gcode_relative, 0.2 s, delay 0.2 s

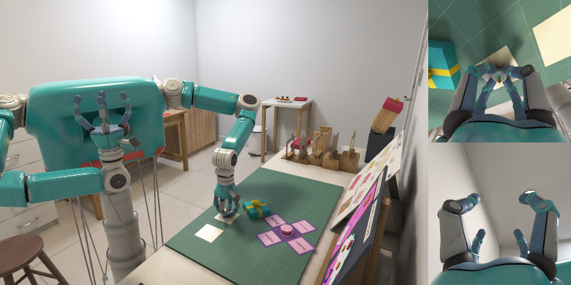R 358 -36 484, 0 0 100, -98 18 0, 86, tips 0 -50 123, 49 0 123, 0 50 123, -49 0 123. L 369 315 25, 1 1 -100, 58 -82 0, 21, tips 0 17 123, 17 0 123, 0 -17 123, -17 0 123. Camera 1042 -125 579, -81 48 -33, 52 85 -4

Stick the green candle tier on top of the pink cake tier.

T1 G91 G1 X0.0 Y0.0 Z0.0 A0.0 B0.0 C0.0 S86.2
T2 G91 G1 X12.0 Y7.7 Z27.1 A0.0 B0.0 C0.0 S6.5
